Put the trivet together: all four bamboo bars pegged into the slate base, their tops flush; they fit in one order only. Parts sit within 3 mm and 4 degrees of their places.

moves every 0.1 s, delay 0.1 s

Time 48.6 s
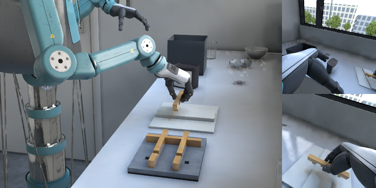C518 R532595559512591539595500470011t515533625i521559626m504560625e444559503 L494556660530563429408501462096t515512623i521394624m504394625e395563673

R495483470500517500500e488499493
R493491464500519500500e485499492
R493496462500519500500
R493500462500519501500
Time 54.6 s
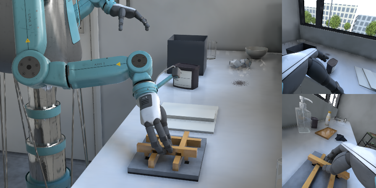C518 R518603474541590489475500403011t515534625i522559626m504560625e431562504 L494556660530563429408501462096t515512623i521394624m504394625e395563673

hold
hold
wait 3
R500502500500500501500
R501505500
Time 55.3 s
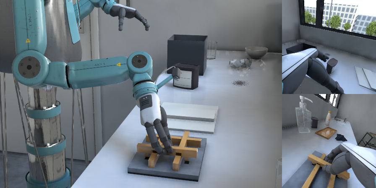C518 R517603474541590489475500403011t515534625i522559626m504560625e431562504 L494556660530563429408501462096t515512623i521394624m504394625e395563673

R501505500501500501500
R501503500
R500501500
R499500501
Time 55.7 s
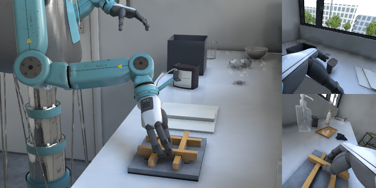C518 R518605474540591490475500403011t515534625i522559626m504560625e431562504 L494556660530563429408501462096t515512623i521394624m504394625e395563673

R498500500
R499501499
R500501498
R501501499
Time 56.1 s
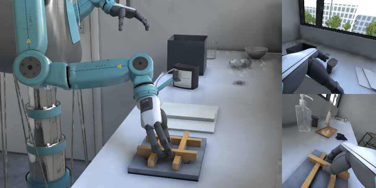C518 R517605474540591490475501403011t515534625i522559626m504560625e431562504 L494556660530563429408501462096t515512623i521394624m504394625e395563673

hold
R500501501
hold
hold
